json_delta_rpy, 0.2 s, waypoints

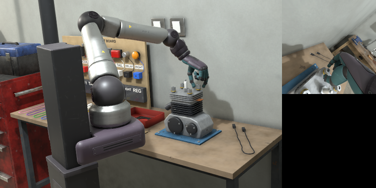R 559 123 1021, -1 1 -100, 65 -76 -2, 15, tips 15 26 124, 15 68 125, 6 44 71, -10 40 64, -22 40 58. Base. Camera -523 -1169 1451, 50 82 -26, 84 -54 -7

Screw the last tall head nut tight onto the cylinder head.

{"arm": {"position": {"x": -1.2, "y": 0.1, "z": -1.7}, "rotation": {"roll": -0.2, "pitch": -0.6, "yaw": 34.0}, "grip": 0.15, "thumb": {"thumb_x": 0.1, "thumb_y": -0.1, "thumb_z": 0.0}, "index": {"index_x": -0.2, "index_y": -0.6, "index_z": -0.1}, "middle": {"middle_x": 0.0, "middle_y": 0.0, "middle_z": 2.0}, "ring": {"ring_x": 0.0, "ring_y": 0.7, "ring_z": 0.8}, "little": {"little_x": 0.4, "little_y": -0.2, "little_z": 0.8}}, "base": {"forward": -0.1, "left": 0.1, "turn_left": 0.0}}
